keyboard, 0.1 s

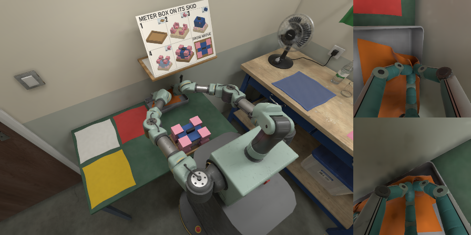R -19 938 954, -35 71 61, 74 61 -29, 0, tips 0 -7 145, 8 4 145, -8 0 144. L -162 940 872, -34 72 61, -74 -60 29, 1, tips 0 10 144, 7 -4 141, -4 -5 145. Base. Camera 993, 0 81 59, 100 0 0

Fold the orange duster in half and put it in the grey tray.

R> a1 f2 w3 z25 L> a1 f1 w2 z16
